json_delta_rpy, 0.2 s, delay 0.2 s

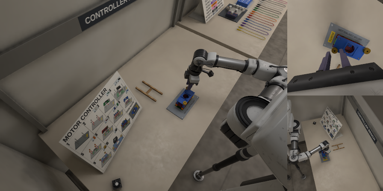R 571 -200 118, 0 0 -100, -73 68 0, 29. Base. Camera 291 412 900, 42 -38 -83, -64 -77 2

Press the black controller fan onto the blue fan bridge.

{"arm": {"position": {"x": -5.3, "y": 23.2, "z": 3.9}, "rotation": {"roll": 0.0, "pitch": -0.1, "yaw": 8.1}, "grip": 0.51}}
